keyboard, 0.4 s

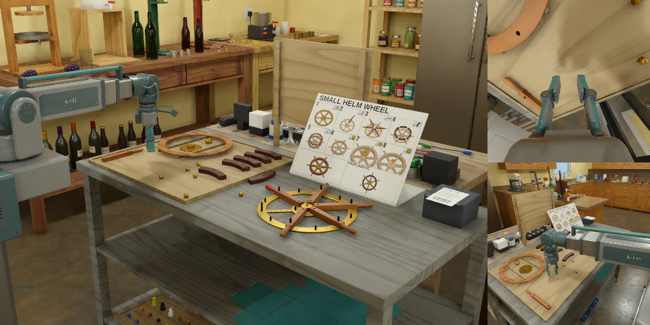R -339 626 1945, 1 100 0, 26 0 -96, 30. Camera 703, 0 33 94, 100 0 0

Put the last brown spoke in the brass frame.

> a76 f2 w42 q17
